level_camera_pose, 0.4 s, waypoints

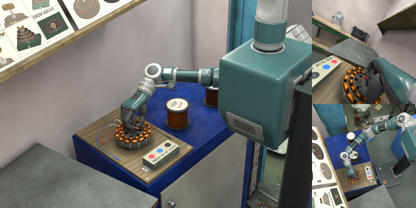R -127 908 1178, -13 90 -42, -63 -40 -66, 4, tips 18 33 106, 18 61 108, 6 44 74, -10 40 66, -21 39 59. Base. Camera 969, -3 56 83, 100 5 0
R468727545487590458437460434004t500500500i500500500m500500500r500500500l500500500 B500500500

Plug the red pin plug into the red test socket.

R468727544487590458437460434001t500504500i501493500
